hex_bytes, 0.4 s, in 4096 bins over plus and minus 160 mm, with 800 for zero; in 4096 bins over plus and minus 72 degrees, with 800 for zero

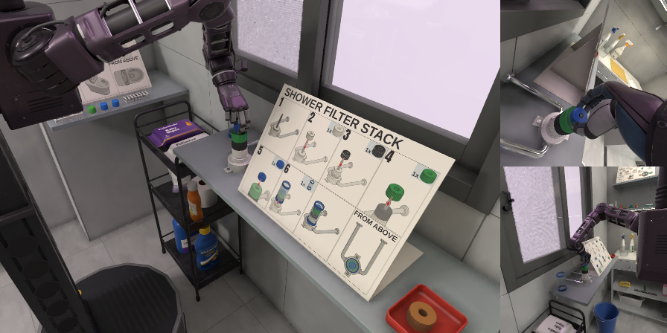R -32 455 828, 0 100 0, 47 0 -88, 23, tips 13 21 104, 20 56 105, 5 57 105, -9 36 47, -18 35 43. Base. Camera 587, 0 58 81, 100 1 0

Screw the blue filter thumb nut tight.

7F67FC8007FF7FC802E717E37AA82380883C817800828817800800800800800800800800800
